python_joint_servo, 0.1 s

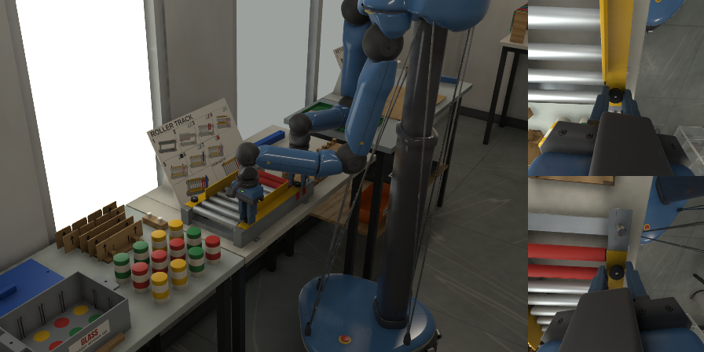R joints -48 -8 110 0 -102 161, 282 12 83, 0 0 -100, -93 38 0, 33. L joints 5 4 97 0 -101 -140, 457 248 84, 0 0 -100, -71 71 0, 25. Torso joints 777. Base. Camera 454 1848 1081, -3 -88 -47, -100 2 2
right.servo_j([-0.846, -0.140, 1.918, 0.000, -1.779, 2.805])
right.gripper.move(0.033)
left.servo_j([0.089, 0.065, 1.702, 0.003, -1.768, -2.447])
left.gripper.move(0.025)
torso.move(0.777)
base.move(0.000, 0.000, 0.000)

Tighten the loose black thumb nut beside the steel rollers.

right.servo_j([-0.847, -0.138, 1.916, 0.000, -1.779, 2.347])
right.gripper.move(0.038)
left.servo_j([0.092, 0.063, 1.703, 0.003, -1.764, -2.833])
left.gripper.move(0.040)
